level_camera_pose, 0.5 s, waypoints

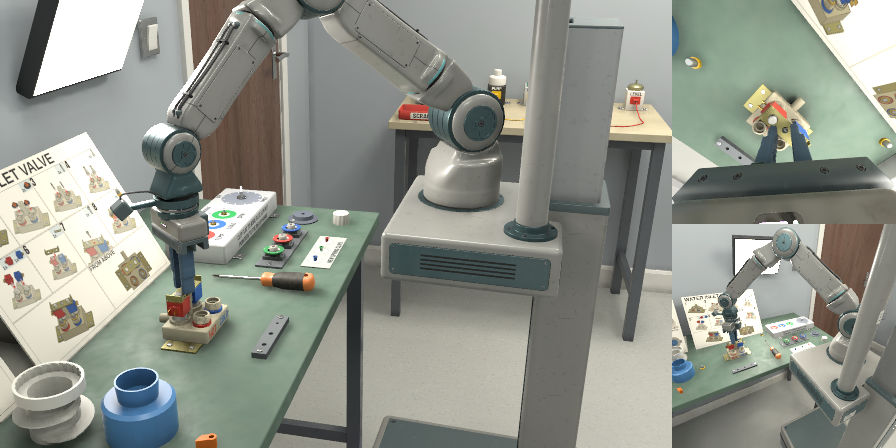R -249 517 1066, 0 100 0, -59 0 81, 18. Base. Camera 603, 0 36 93, 100 0 0
R438629516500600500441500581018 B500500500

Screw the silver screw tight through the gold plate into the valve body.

R438630516500600500441500581000
